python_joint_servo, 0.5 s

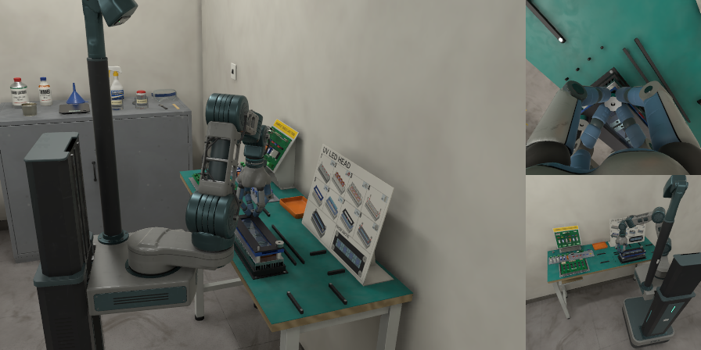R joints 22 -84 17 107 0 56 137, 385 264 98, 0 0 -100, 26 -97 0, 18, tips 0 -18 157, 18 0 157, 0 18 157, -19 0 157. Torso joints 537. Base. Camera 92 -1200 792, 20 91 -36, 98 -20 3
arm.servo_j([0.381, -1.470, 0.291, 1.871, 0.004, 0.978, 2.397])
arm.gripper.move(0.018)
arm.move_thumb(0.000, -0.018, 0.157)
arm.move_index(0.018, 0.000, 0.157)
arm.move_middle(0.000, 0.018, 0.157)
arm.move_ring(-0.019, 0.000, 0.157)
torso.move(0.537)
base.move(0.000, 0.000, 0.000)

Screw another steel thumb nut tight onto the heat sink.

arm.servo_j([0.376, -1.463, 0.282, 1.878, 0.001, 0.978, 1.499])
arm.gripper.move(0.027)
arm.move_thumb(0.000, -0.023, 0.157)
arm.move_index(0.023, 0.000, 0.157)
arm.move_middle(0.000, 0.023, 0.158)
arm.move_ring(-0.024, 0.000, 0.157)
